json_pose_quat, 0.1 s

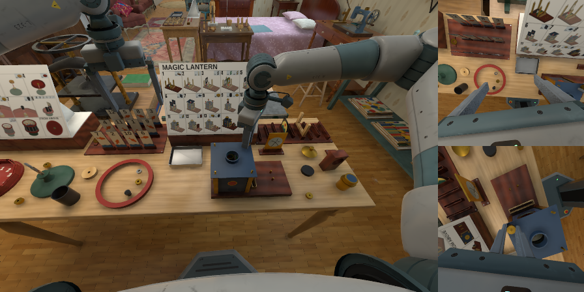R 516 -139 167, 0 0 -100, -84 55 1, 22. L 583 219 309, 0 0 -100, 18 -98 0, 128. Base. Camera 133 -5 607, 65 -5 -76, -8 -100 0
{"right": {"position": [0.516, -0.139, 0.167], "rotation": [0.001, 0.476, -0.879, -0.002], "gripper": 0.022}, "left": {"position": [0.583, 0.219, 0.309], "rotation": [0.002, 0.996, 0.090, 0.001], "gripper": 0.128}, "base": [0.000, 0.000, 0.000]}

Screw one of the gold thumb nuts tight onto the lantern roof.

{"right": {"position": [0.517, -0.140, 0.168], "rotation": [-0.002, 0.465, -0.885, 0.000], "gripper": 0.000}}
